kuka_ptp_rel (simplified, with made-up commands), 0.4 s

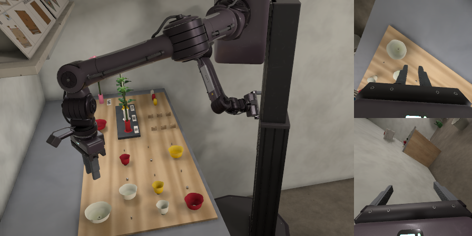R joints 37 14 -142 82 -79 14 -167, -102 -289 833, -82 -55 -18, -21 57 -79, 110. L joints 109 77 -128 73 -72 10 -41, 421 581 1000, 0 0 -100, 80 -60 0, 28. Torso joints 852. Base. Camera 13 1258 1552, 20 -86 -46, -98 -21 -4

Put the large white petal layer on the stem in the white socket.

R: PTP_REL {A1 0.28, A2 0.32, A3 0.12, A4 0.78, A5 -0.08, A6 -0.18, A7 0.34}
L: PTP_REL {A1 -9.17, A2 0.28, A3 2.92, A4 -10.82, A5 4.42, A6 4.11, A7 -9.18}
SET_torso({t1 -2.6})
